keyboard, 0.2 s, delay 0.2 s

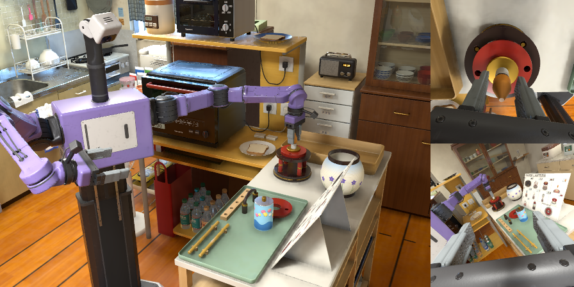R -289 563 1132, 77 15 62, 58 24 -78, 94. L 338 825 1865, 1 100 0, -66 1 -75, 43. Base. Camera 1000, -1 41 91, 100 2 0

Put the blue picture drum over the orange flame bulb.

L> r8 x1
